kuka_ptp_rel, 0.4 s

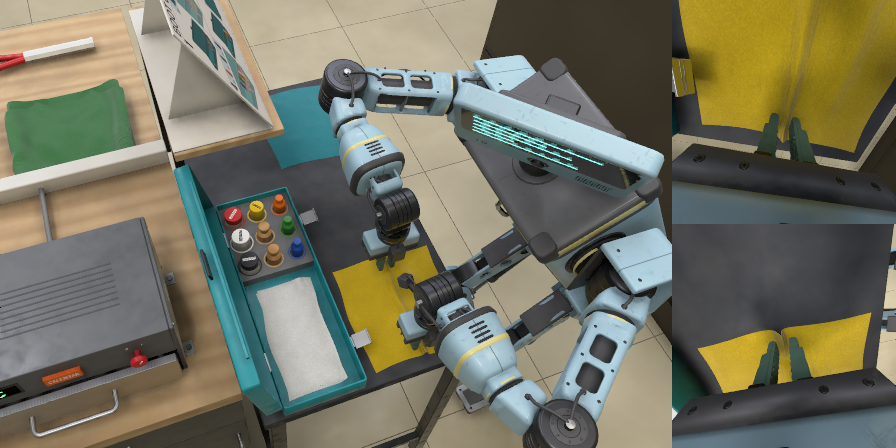R joints 132 23 -98 119 95 -82 6, 400 -51 13, 0 0 -100, -100 2 0, 16. L joints 128 42 -95 126 92 -86 -8, 410 148 13, 1 0 -100, -100 4 -1, 16. Torso joints 304. Base. Camera 833 585 1278, -24 -51 -83, -93 37 5

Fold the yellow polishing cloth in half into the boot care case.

R: PTP_REL {A1 -0.06, A2 0.01, A3 -0.04, A4 0.06, A5 -0.19, A6 0.09, A7 0.09}
R: GRIP(9.7)
L: PTP_REL {A1 0.01, A2 -0.02, A3 -0.02, A4 0.03, A5 -0.12, A6 0.01, A7 0.08}
L: GRIP(10.0)
